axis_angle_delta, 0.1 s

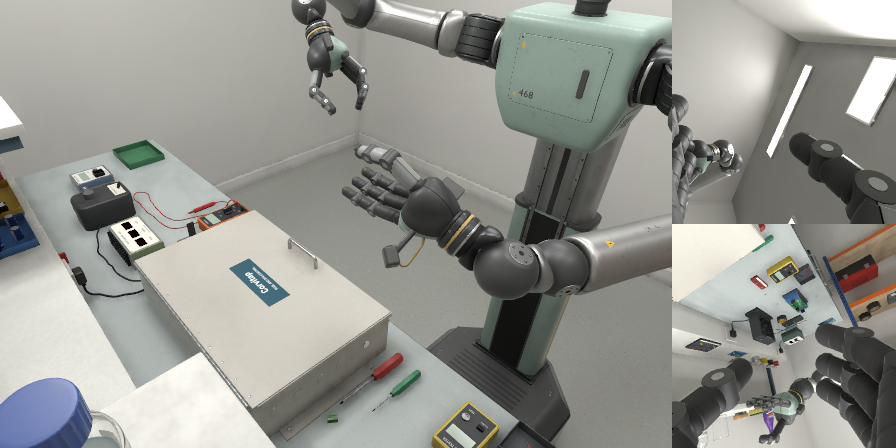R 508 -266 534, 16 69 -70, -89 41 20, 45, tips 0 -32 145, 23 31 147, 0 31 147, -23 31 147. L 738 29 587, 20 -91 38, 33 42 84, 69, tips 0 13 145, 23 -74 147, 0 -74 147, -23 -74 147. Camera 1138 431 874, -54 -62 -57, -75 66 -1

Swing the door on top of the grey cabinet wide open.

right position: 1.3 1.1 -0.3; rotation: -0.67 -0.47 0.57 8.7; gripper: 4.6; thumb: 0.0 0.0 0.0; index: 0.0 0.0 0.0; middle: 0.0 0.0 0.0; ring: 0.0 0.0 0.0
left position: 0.0 0.0 0.0; gripper: 7.0; thumb: 0.0 0.0 0.0
